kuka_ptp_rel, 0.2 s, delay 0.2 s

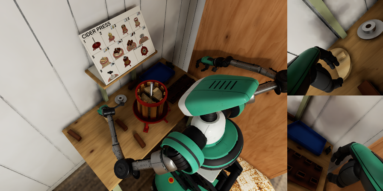R joints 76 138 -73 135 101 -20 1, 383 -464 218, 28 -2 -96, 96 -2 28, 28, tips 15 25 124, 24 68 125, 6 68 125, -10 40 66, -22 39 59. L joints 58 43 -40 91 45 -68 20, 647 237 75, 1 -1 -100, -98 18 -1, 30, tips 15 -24 124, 24 -70 125, 6 -69 125, -10 -40 66, -21 -39 59. Torso joints 152. Base. Camera 2 517 1168, 43 -42 -80, -72 -70 -1

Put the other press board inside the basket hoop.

R: PTP_REL {A1 0.07, A2 0.15, A3 0.00, A4 0.13, A5 0.04, A6 -0.01, A7 -0.03}
R: GRIP(27.8)
L: PTP_REL {A1 3.42, A2 -4.69, A3 -0.84, A4 -7.99, A5 -1.03, A6 1.17, A7 -1.48}
L: GRIP(30.3)
